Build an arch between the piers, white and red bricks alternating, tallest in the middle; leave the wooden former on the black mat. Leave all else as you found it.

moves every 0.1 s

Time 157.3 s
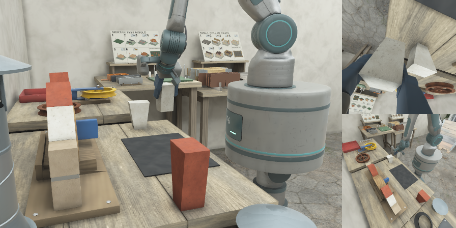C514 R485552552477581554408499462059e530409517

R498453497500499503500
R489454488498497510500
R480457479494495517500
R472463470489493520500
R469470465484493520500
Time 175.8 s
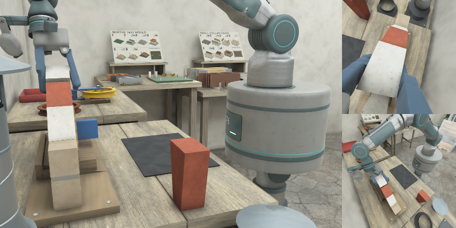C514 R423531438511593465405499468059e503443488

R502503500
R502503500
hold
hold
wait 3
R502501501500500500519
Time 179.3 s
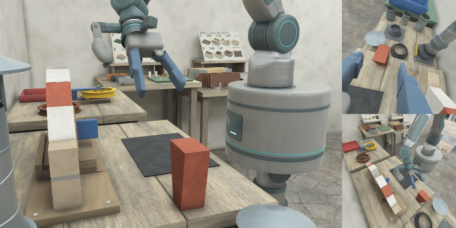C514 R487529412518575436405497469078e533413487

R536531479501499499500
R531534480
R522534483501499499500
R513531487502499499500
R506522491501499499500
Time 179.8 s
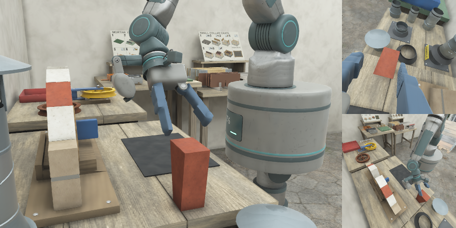C514 R499547402520577439405499468078e530420475

R503514495
R502506498
hold
hold
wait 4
R500498501
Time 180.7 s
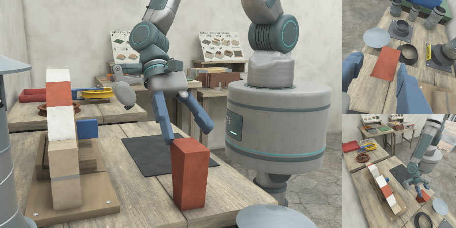C514 R499550401521576439405500468078e529423472

hold
hold
hold
R502504499
R503511497
R504520493
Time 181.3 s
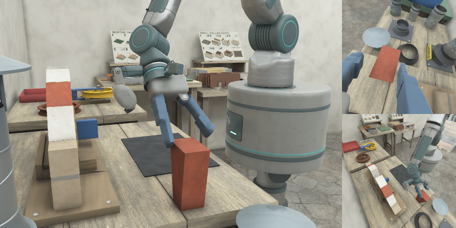C514 R499553400521576439405500468078e528424471

R505525491499500501500
R505521493
R505514496
R505508498
R503505499
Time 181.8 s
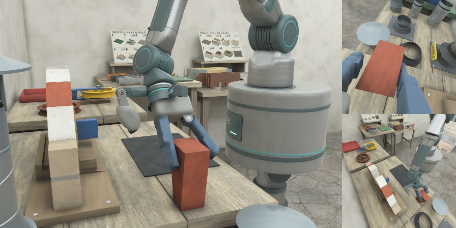C514 R501563396520576438405499467078e525431465

R502502500
hold
R501499501
R501499501500500500468
hold
hold
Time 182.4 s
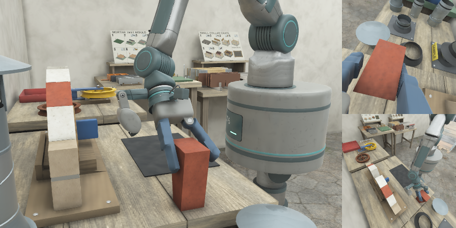C514 R502564395520576438405499468077e524432465

hold
R500498501
hold
hold
hold
R500492501
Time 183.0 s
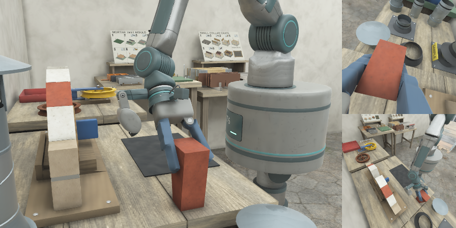C514 R502564395520576438405499467059e524432465

R500484501
R499469502
R496454506
R488448511
R480449515
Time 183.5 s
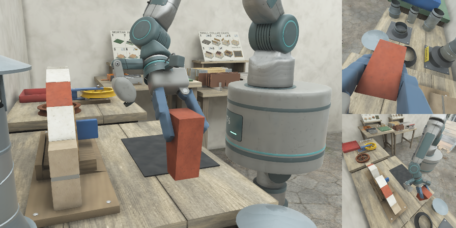C514 R498545398520576438405498467059e530422472

R475452517
R472454519
R470455521
R468457523
R467459524
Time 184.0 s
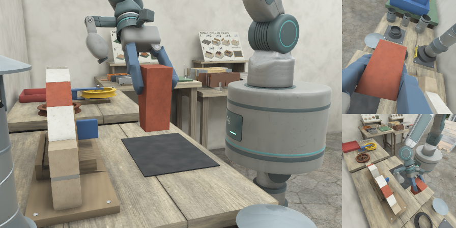C514 R482523409520576439406498467059e533414485

R466461524
R465462525
R464463526500500500500
R463465526
R462467526
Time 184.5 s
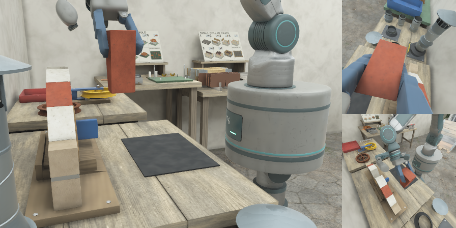C514 R462505422520577439406499467059e530413493

R461468527
R461470528
R460472529
R460474529
R459477530
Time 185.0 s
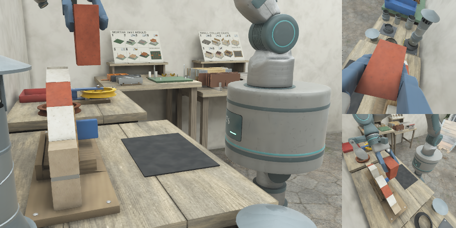C514 R440491437520577439406499467059e519420498

R458481530
R457489531500500499500
R459498529
R469514522
R481526514
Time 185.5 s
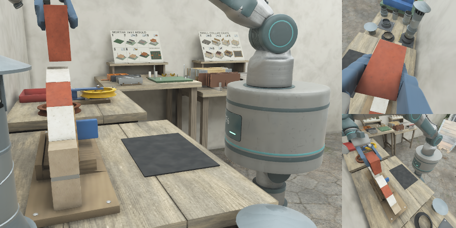C514 R419492451521577439406499466059e501439503

R493531507
R501529502
R503522500
R502513500
R502505501
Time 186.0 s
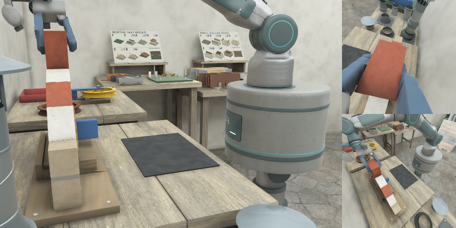C514 R418506452521577439406499467059e498444504

hold
hold
R502496501
hold
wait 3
R504496501
